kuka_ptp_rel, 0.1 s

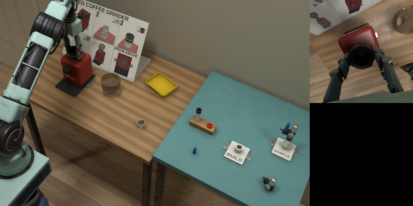R joints -5 58 30 62 -28 67 -139, 637 213 967, 0 -1 -100, -14 -99 1, 58. Torso joints 418. Base. Camera -372 -720 2177, 58 29 -76, 49 -87 4

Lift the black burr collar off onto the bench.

PTP_REL {A1 0.83, A2 0.29, A3 1.98, A4 0.42, A5 -2.20, A6 0.17, A7 -10.49}
GRIP(49.2)
